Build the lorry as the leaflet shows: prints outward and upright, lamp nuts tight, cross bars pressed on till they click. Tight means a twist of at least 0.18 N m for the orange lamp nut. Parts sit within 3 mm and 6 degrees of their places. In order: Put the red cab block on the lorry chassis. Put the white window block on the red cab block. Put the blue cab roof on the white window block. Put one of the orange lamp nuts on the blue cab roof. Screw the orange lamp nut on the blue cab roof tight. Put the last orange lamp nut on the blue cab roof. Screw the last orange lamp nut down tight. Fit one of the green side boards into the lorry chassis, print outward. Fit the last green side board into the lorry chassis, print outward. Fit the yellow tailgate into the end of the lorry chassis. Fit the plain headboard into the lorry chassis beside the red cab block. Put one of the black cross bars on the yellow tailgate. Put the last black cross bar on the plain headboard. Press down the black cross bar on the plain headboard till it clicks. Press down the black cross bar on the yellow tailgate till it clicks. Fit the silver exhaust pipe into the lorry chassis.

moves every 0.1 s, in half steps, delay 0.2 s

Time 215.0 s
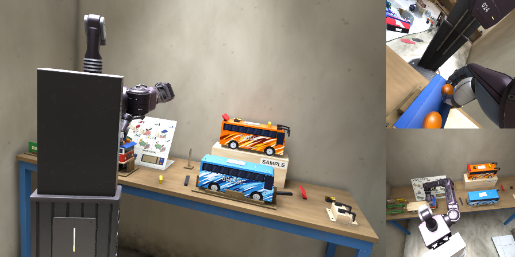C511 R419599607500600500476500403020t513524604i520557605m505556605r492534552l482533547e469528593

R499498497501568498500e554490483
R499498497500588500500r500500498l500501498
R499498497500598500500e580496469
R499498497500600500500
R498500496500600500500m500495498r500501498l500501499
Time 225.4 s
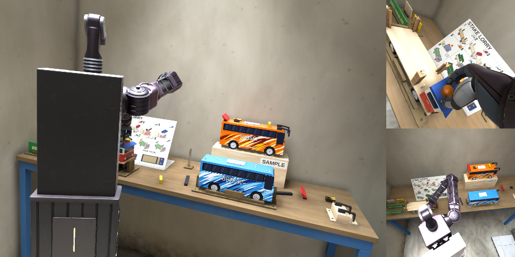C511 R418598606501600500474500597030t512518604i520561605m506561605r492534555l482533550e483518587

R498498499502458501500
Ri500495500m500495500
R497500498500496500500t500504500i500495500m499500500
Rt500499500i500499500m500499500
Rt501512497i499494498m499493497r500500499l500500499
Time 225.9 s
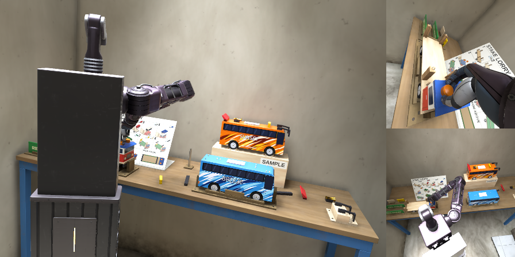C511 R418598606500600501441499581023t512521604i520556605m506557606r492534555l482533550e492522583

Rt503523492i498490496m500487495r500500497l500500498
R498498499t503525491i498488496m499487495l501500498
Ri498488496m500487495l501500498
Rr500500498l501500498
R498498499500502500500r500500498l500500498
R498498499500508500500r500500498l500500498
R498498499500514500500e502514501
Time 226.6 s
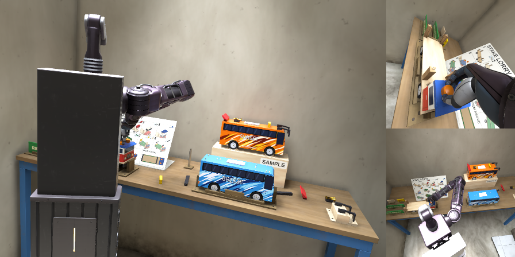C511 R418598606500600501441499581019t512523604i520554605m506556605r492534551l483533546e492522583

R498498499500522500500t503524491r500500498l500500498e499528502
R499498497500530500500
R499498497500534500500
R498498499499536497500t506527489i498487496m499485494r499501499l500501499
R498498499499536497500t508530487i497486495m498483493e472496517
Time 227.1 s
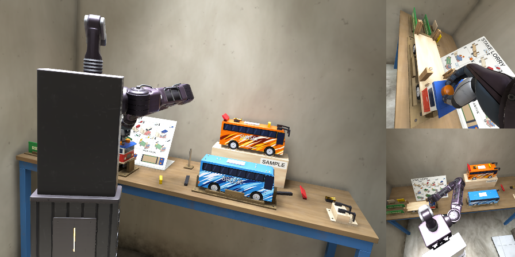C511 R418598606499600501459499591019t510523604i520554605m506556605r492534549l482533544e491527584

R499498497500536500500t509533484i497485494m498482491
R499498497500536500500t510533484r500501499l500501499
R499498497500534500500t511533484i497485494e467492514
R499498497501528498500r500501499
R499498497501522498500t512532485r500501499l500501500e476484511
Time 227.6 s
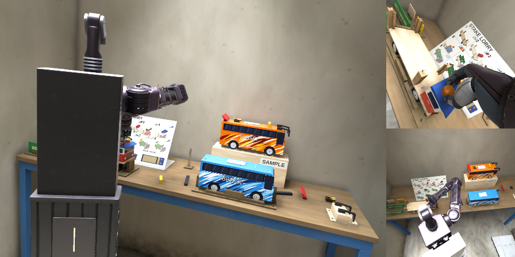C511 R418598606500600501490499600018t507524603i520553605m506556605r492535547l482534543e483527588

R499498497
Rt513531486m498483492
hold
Rt514530487i498486495
hold
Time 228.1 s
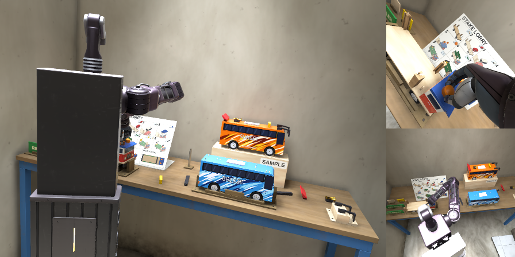C511 R418598606500600501497499600017t508524603i520553605m503555605r492536547l482535543e480525590

Rm501485493
hold
Rt512529487
Rt512528488m501486494
R498498499500502500500t507515496i498493498m501493498
Rt499500500i499500500m499500500
Rt500498500i500502500m499502500
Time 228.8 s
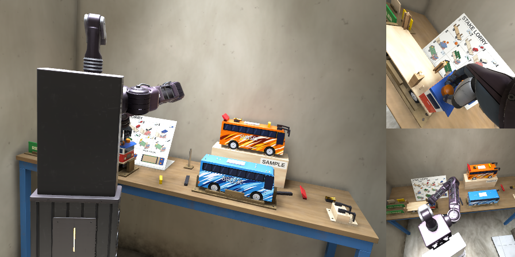C511 R418598606500600501497499600018t510524604i521553605m505555605r492536547l482535543e480525589

Rt500496500i500504500m499504500
Rt502495500i500506500m500506500r500500501l500500501
Rt503495500m501504500r500497503l500500503
Rt503498500i499503500m501501500r500498505l500499503
Rr500499503l501498505
